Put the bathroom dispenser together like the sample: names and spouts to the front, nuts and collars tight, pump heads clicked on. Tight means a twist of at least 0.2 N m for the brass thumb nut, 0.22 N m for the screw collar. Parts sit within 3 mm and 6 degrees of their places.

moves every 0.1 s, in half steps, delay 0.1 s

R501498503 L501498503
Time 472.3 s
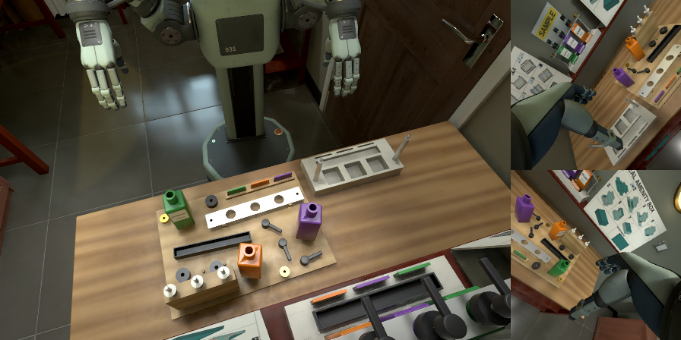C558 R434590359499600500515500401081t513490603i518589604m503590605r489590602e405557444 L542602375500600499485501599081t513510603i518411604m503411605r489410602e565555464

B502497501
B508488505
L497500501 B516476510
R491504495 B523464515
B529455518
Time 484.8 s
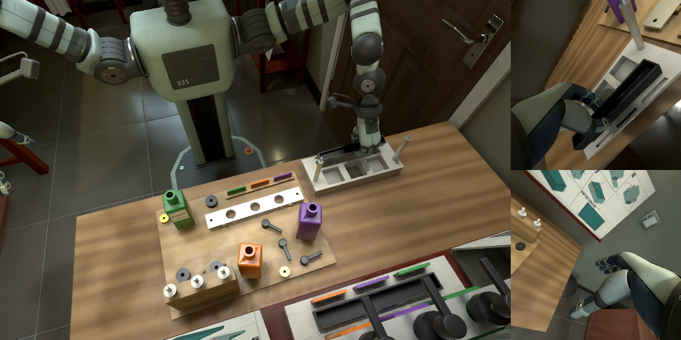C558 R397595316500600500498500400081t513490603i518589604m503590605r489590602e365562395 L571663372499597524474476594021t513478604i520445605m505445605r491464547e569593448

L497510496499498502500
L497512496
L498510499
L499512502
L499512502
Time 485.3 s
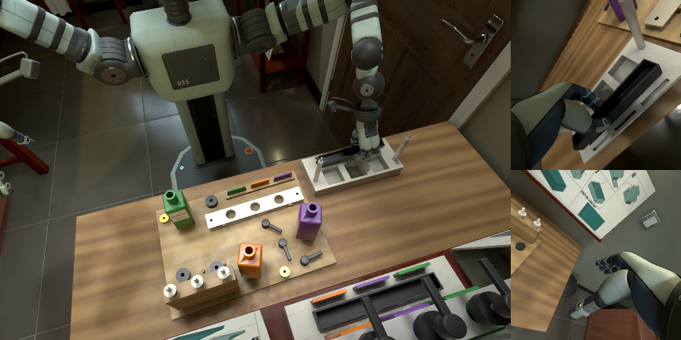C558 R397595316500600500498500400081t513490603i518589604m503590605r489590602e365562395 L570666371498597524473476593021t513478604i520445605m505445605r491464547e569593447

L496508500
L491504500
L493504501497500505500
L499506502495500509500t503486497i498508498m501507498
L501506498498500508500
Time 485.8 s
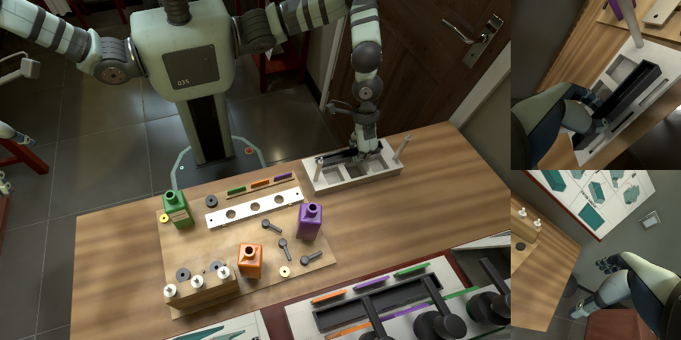C558 R398595316500600500498500400081t513490603i518589604m503590605r489590602e365562395 L570668371495597522473477594021t512479604i520445605m505445605r491464547e570595448

L500502496496500503500
L498500499486500497500e512532524
L495500509474500493500
L494500512468500492500i500506498m499505498e521596569
L494500512468500492500e513608563
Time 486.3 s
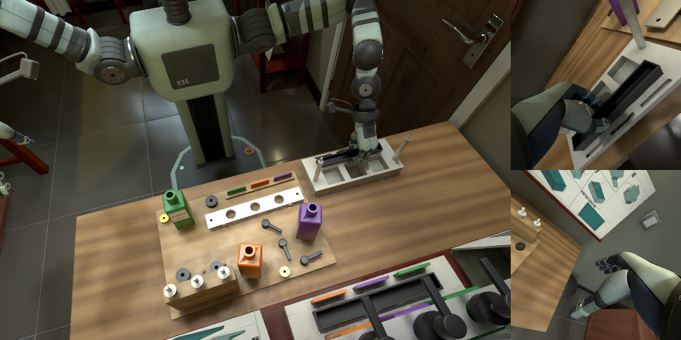C558 R398595317500600500498500400081t513490603i518589604m503590605r489590602e365561395 L570669371497600508473492596021t513479605i519446605m506446605r491464547e573607457

L495502509480500494500e507578539
L495502504e502532514
hold
hold
hold
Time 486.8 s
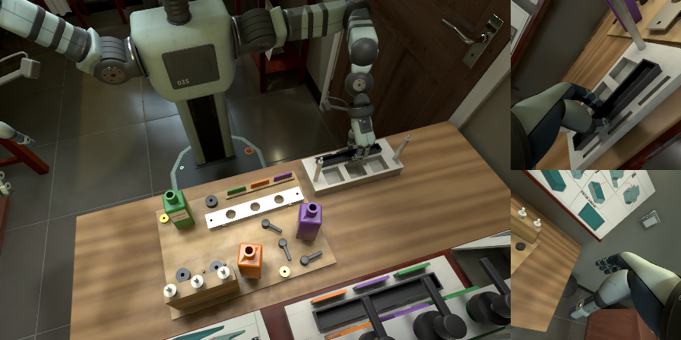C558 R398595316500600500498500400081t513490603i518589604m503590605r489590602e365561395 L570670372500600499473501596021t513479605i519445605m505445605r491464547e574618462

hold
L496500503498500499500
L496502503499500497500t502489497i499505499m500505498
L497504501t501496499i500502499m500502499
L496504500499500497500t500501500i500499500m500499500
hold
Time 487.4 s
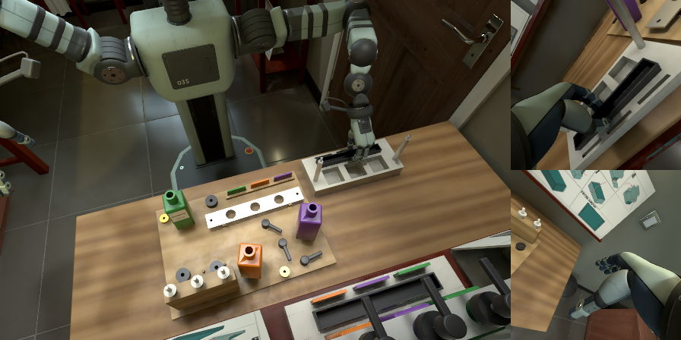C558 R398595317500600500498500400081t513490603i518589604m503590605r489590602e365561395 L570671372501600499473501596023t513480605i519445605m505444605r491464547e574618462

Lt500501500i500499500m500499500
Li500499500m500499500
Lt500503500i500497500m500497500
Lt500506500i500494500m500493500r500501502
Lt500504500i500494500r501502505
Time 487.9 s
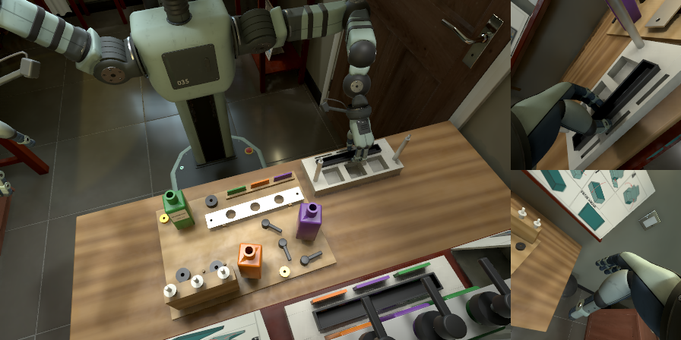C558 R397595316500600500498500400081t513490603i518589604m503590605r489590602e365561395 L570671372501600498473502596028t512482605i519442605m505442605r491464547e574618462

Lr501502507
Lr500501505
Lr500500504
hold
hold
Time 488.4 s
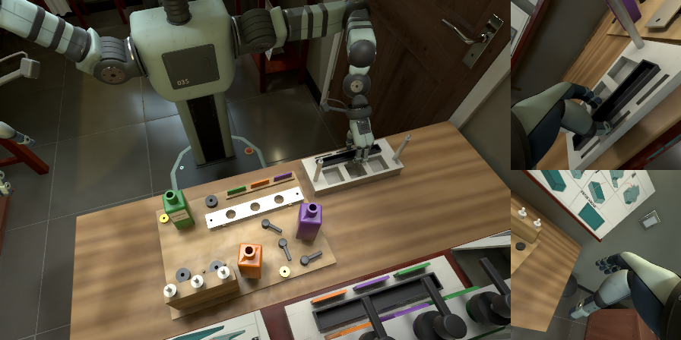C558 R397595316500600500498500400081t513490603i518589604m503590605r489590602e365561395 L570671372501600498473502596037t512485605i519437605m505436605r492466554e574618462

L495478502
L487460503t500497500i500501500m500502500
L462448503t500494500i500505500m500505500
L433450504m500505500
L406464503t500495500i500505500m500505500
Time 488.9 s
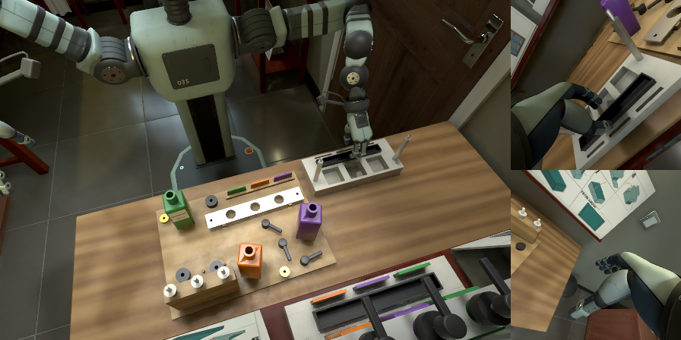C558 R398595317500600500498500400081t513490603i518589604m503590605r489590602e365561395 L563662372502600498473502596028t512481605i519440605m505440605r492466555e574613460

L393482503502498501500t500498500i500501500m500501500
L386492498t501493499i500503500m500504499r500500499
L387496489t500499500i501500500m500501500r500500501e466404413
L388498476t500495499i500503499m500503499r500500499e448402395
L391498466502498501500t500501500i500501500m500500501r500500501e433408382
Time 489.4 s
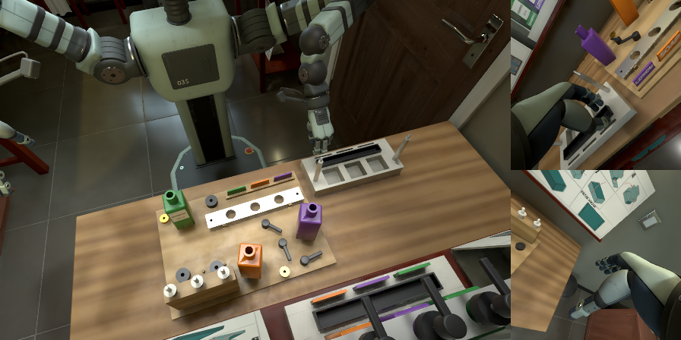C558 R397595316500600500498500400081t513490603i518589604m503590605r489590602e365561395 L537660371502600499472502596020t513476604i520443605m505444605r492466555e570594447

L394496457e418422379
L396496453499498502500
L397496451m500500499
L397496451m500500499
L395496450
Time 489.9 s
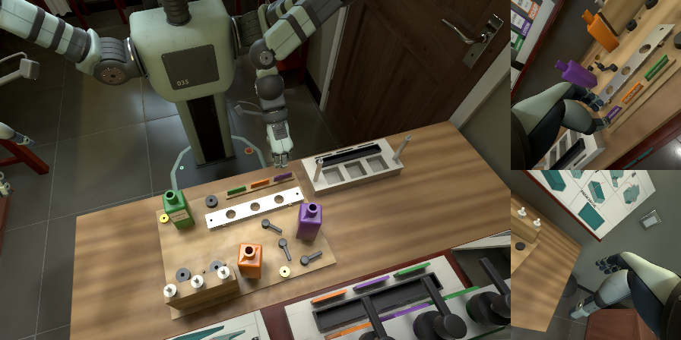C558 R397595316500600500498500400081t513490603i518589604m503590605r489590602e365562395 L507659358501600499471501596020t513477604i520444605m505444605r492466556e543573414

L399498452499498502500e402490427
L407508457e412506435
L422518464e424514443
L449526476500500500500
L472530488
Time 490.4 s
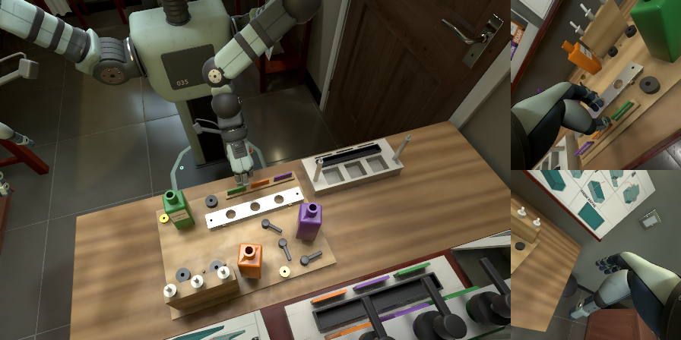C558 R397595316500600500498500400081t513490603i518589604m503590605r489590602e365561395 L485662347501600500470501595020t513477604i520444605m505444605r492466556e521573398

L490524497
L497512501
L501504503
hold
hold
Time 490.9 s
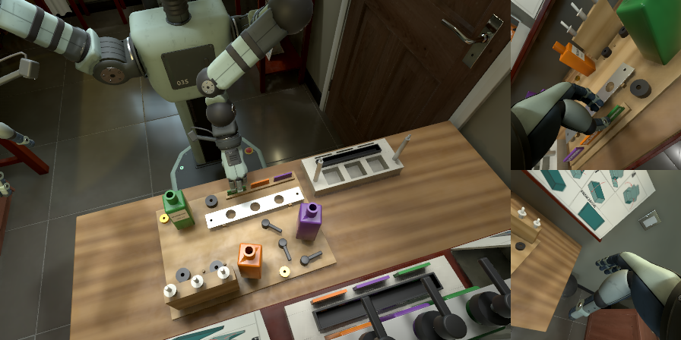C558 R397595316500600500498500400081t513490603i518589604m503590605r489590602e365561395 L483666346501600499470501595020t513477604i520444605m505444605r492466556e518575395

hold
hold
L504498502
L505500503
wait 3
L504510502t500498500i500503500m500503500
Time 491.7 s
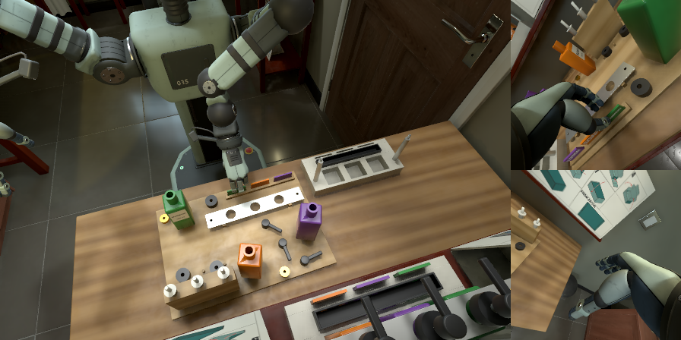C558 R397595316500600500498500400081t513490603i518589604m503590605r489590602e365561395 L484666346501600499470501595020t513477604i520444605m505444605r492466556e519575395

L505520503t500497500i500501500m500501500r500500499
L504526502t500493498i500504499m500503499r500500498
L501524503t500499500i500502500m500502500r500500499
L501516503t500498500i500504500m500504500r500500501
L501510503r500500501
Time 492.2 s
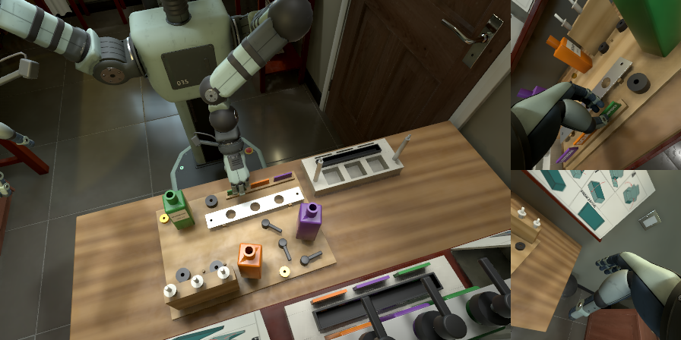C558 R397595316500600500498500400081t513490603i518589604m503590605r489590602e365561395 L484672346501600500470501595013t513473604i520448605m505447605r492466555e518579393

Lt500498500i500504500m500504500
Lt500497500i500504500m500504500
hold
Lt500497500i500505500m500504500
Li500505500m500504500
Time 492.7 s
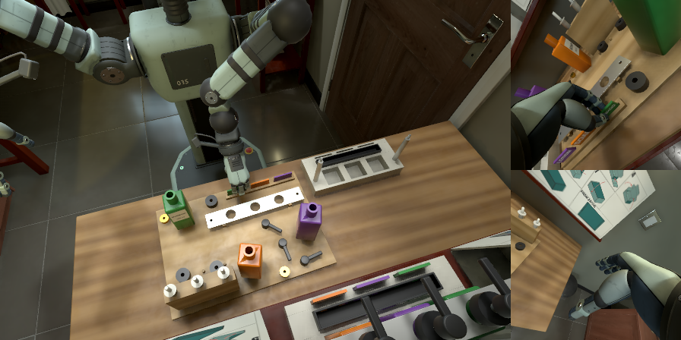C558 R397595316500600500498500400081t513490603i518589604m503590605r489590602e365561395 L484672346501600499470501595004t513470604i520453605m505453605r492466555e518579392

Lt499497501i500505500m500504501
Lt500501500i500501499m500501500
Lt500494498i499503499m500501499r500500499
Lt501488495i498505497m500503497r500500497
Lt501486495i498506498m500505497
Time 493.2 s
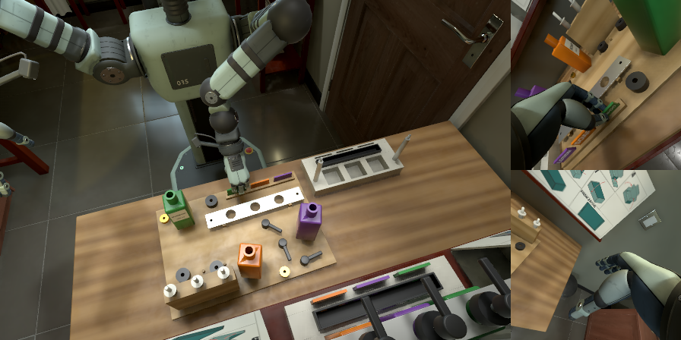C558 R397595316500600500498500400081t513490603i518589604m503590605r489590602e365561395 L484672346501600499470501595001t513469604i520456606m505455605r492466554e518579393

Li498507497
Li499508497m499506497r500500498
Lr500500498
Lr500500498
Lr500500498
hold
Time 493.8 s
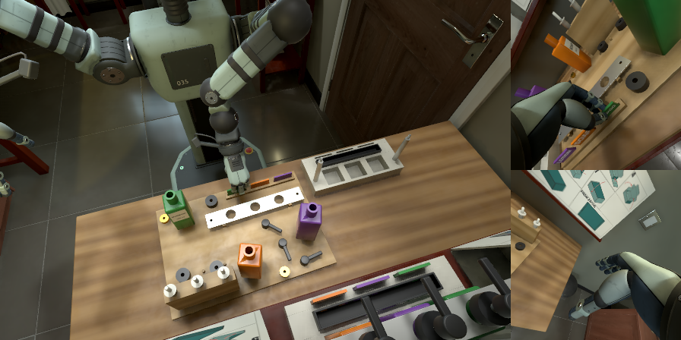C558 R397595316500600500498500400081t513490603i518589604m503590605r489590602e365561395 L484672346501600499470501595000t513468604i521456605m505456605r492466550e518579393

L501488503r500499498
L503468504
L513446509502502501500
L531430518504502502500t502487495r500499499
L557436529506500501500e566472559
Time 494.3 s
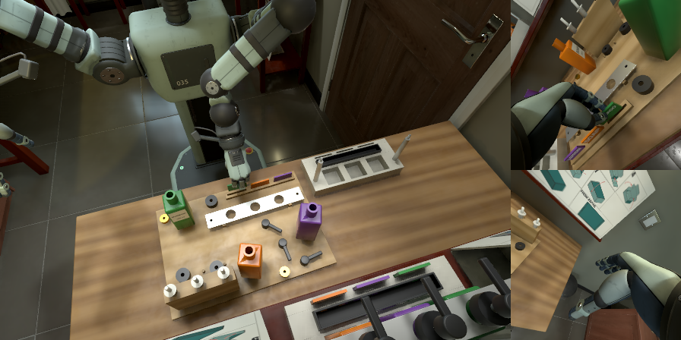C558 R397595316500600500498500400081t513490603i518589604m503590605r489590602e365561395 L487663348500600501471500596000t513468604i521456605m505456605r492465548e523573399

L582460542509500500500e583488561
L598484550512500499500e593502564
L603496553512502499500e593512568
L602502555512502499500e589522573
L604502556513500497500e584528577
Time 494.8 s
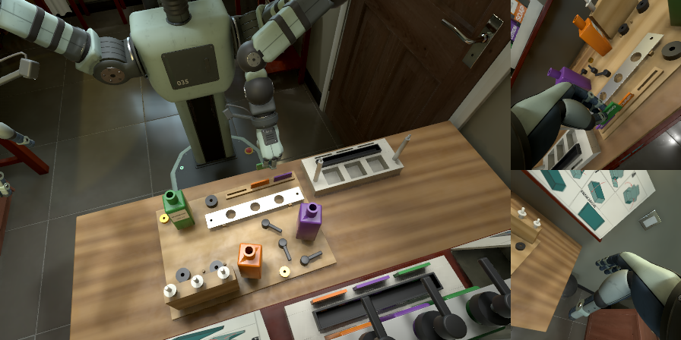C558 R397595316500600500498500400081t513490603i518589604m503590605r489590602e365561395 L511658360501600510472491595000t513468604i521456605m505456605r492464548e546574417

L605502554513500497500
L603502553512500499500
L601502552512500499500
L605502550512502499500
L607504542513502497500
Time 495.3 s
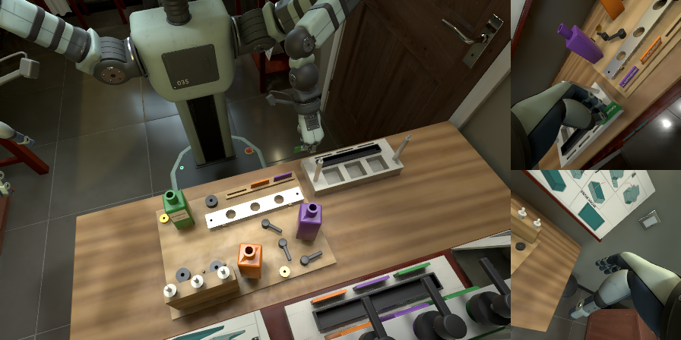C558 R397595316500600500498500400081t513490603i518589604m503590605r489590602e365562395 L539659374501598520472481594000t513468604i521456605m505456605r492464548e564585440

L609504534514500498500
L612502524513500497500e525548540
L613502516512502499500
L610504509512502499500
L602504507510502498500
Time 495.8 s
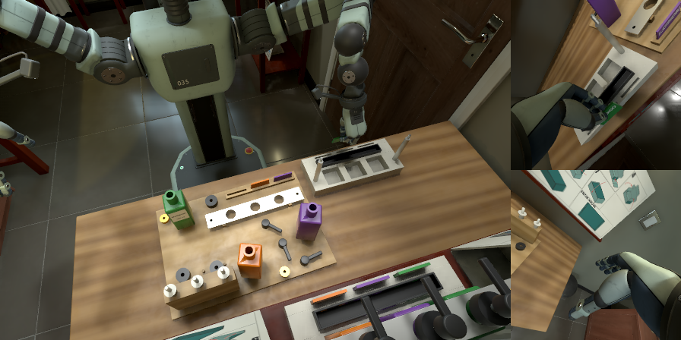C558 R398595316500600500498500400081t513490603i518589604m503590605r489590602e365562395 L568660380501595531473470592000t513468604i521456605m505456605r492464548e570596450

L585506505508500497500
L561506504506500496500
L537506503
L517506502
L506504501
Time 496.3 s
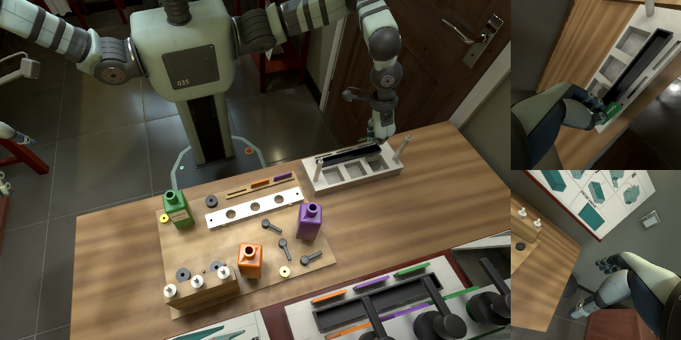C558 R397595316500600500498500400081t513490603i518589604m503590605r489590602e365562395 L583662381503593536473466590000t513468604i521456605m505456605r492464548e571596449

hold
hold
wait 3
L495498502
Li497508497m500505498r500499499
hold
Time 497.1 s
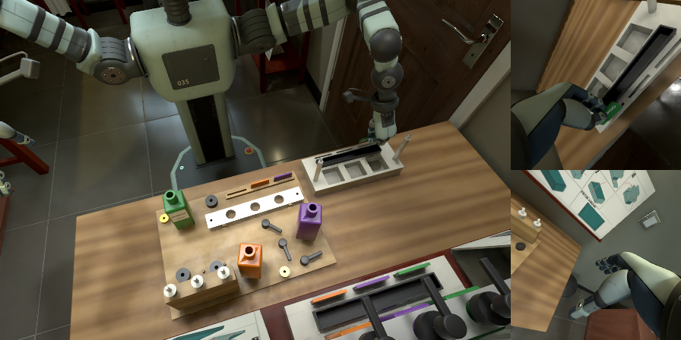C558 R397595316500600500498500400081t513490603i518589604m503590605r489590602e365562395 L583662380503593535472467590000t513468604i521456605m505456605r492464548e571596449

hold
L500504500499498502500
L500508500497498501500
L500508500497498501500
hold
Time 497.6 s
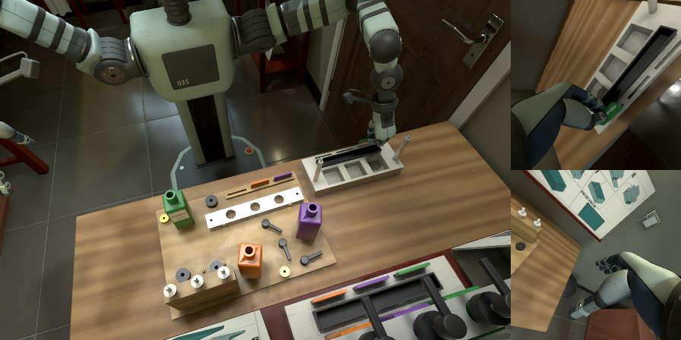C558 R397595316500600500498500400081t513490603i518589604m503590605r489590602e365562395 L583663380502594535472467590000t513468604i520456606m505455605r492464547e571597449

L497500501
L497500501
hold
hold
hold
L501502503493498496500
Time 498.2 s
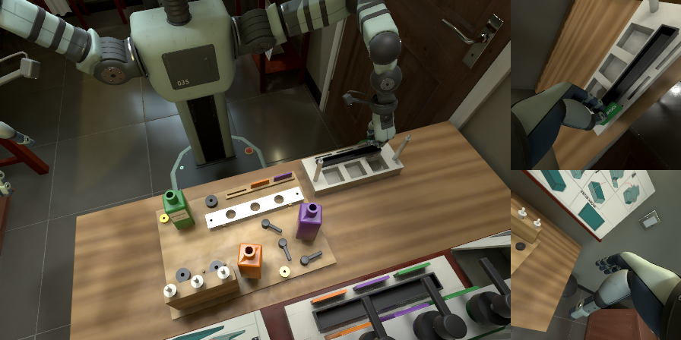C558 R397595316500600500498500400081t513490603i518589604m503590605r489590602e365562395 L583664380502594534471468590000t513468604i520456606m505455605r492464547e571598449

L501508503488498496500
L500510504490500497500
L499506502
L499504497
L499504497498500499500
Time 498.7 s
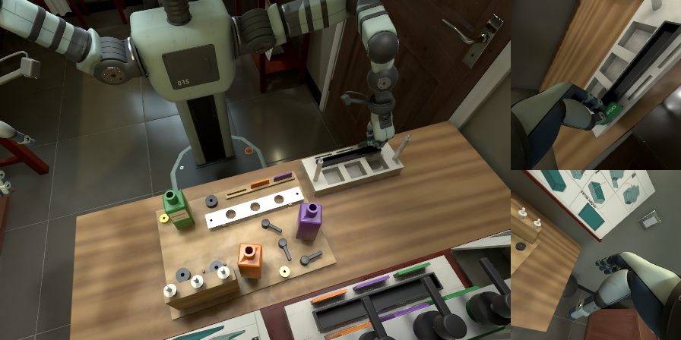C558 R398595317500600500498500400081t513490603i518589604m503590605r489590602e365562395 L583666380503596529470474592000t513468604i520456606m505455605r492464547e572601452

L498502504487500495500
L494500512474502493500
L492498516468504492500
L490498515468502492500
L493502514470502498500e490618549
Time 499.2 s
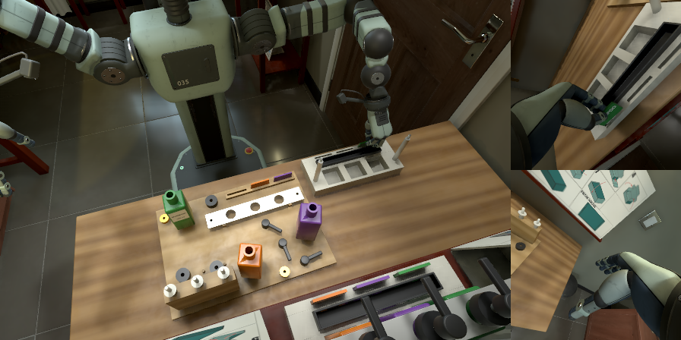C558 R398595317500600500498500400081t513490603i518589604m503590605r489590602e365562395 L582667381508599511471492595000t513468604i520456606m505455605r492464547e574622465

L497504514470500505500e480606548
L503504513480500512500e483564534
L504500506489500512500e491526513
L504500502
hold
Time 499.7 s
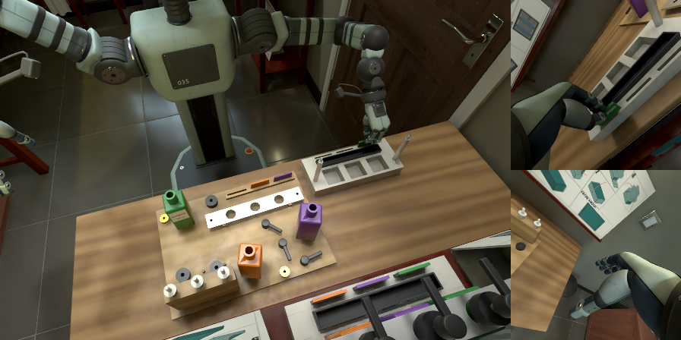C558 R398595317500600500498500400081t513490603i518589604m503590605r489590602e365562395 L583668383502600492471508595000t513468604i520456606m505455605r492464547e571637472

Lt503488496
hold
L498498504499500502500
L499500502496502503500
L499504502495502502500t502491497i499506498m500505498e495506509
